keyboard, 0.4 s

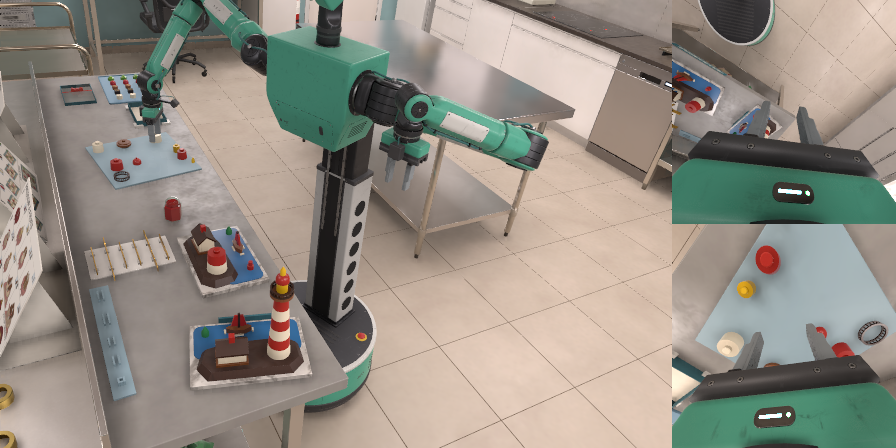R -599 985 1946, 1 100 -1, -1 -1 -100, 64. L 220 674 1198, -1 100 1, 78 2 -63, 40. Base. Camera 1085, 6 56 82, 100 -10 0

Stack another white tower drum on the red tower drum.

R> a29 f6 w91 e5
